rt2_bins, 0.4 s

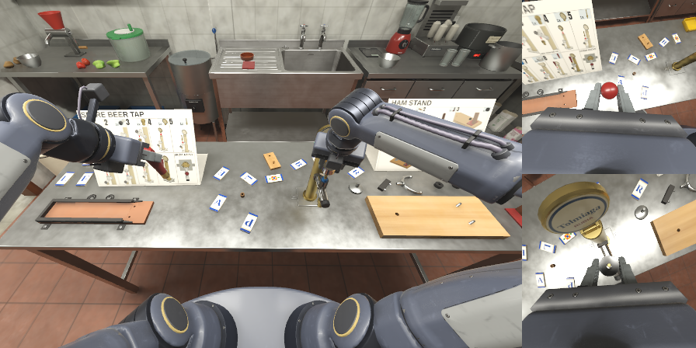R 432 -194 253, 32 -12 -94, -36 -93 0, 35. L 390 264 332, 60 -16 -79, -26 -96 0, 28. Base. Head 0 49. Camera 49 0 658, 66 0 -75, 0 -100 0

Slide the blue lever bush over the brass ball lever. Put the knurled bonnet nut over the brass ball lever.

0 128 128 128 128 128 128 254 127 129 128 128 128 128 254 128 128 128 128 128
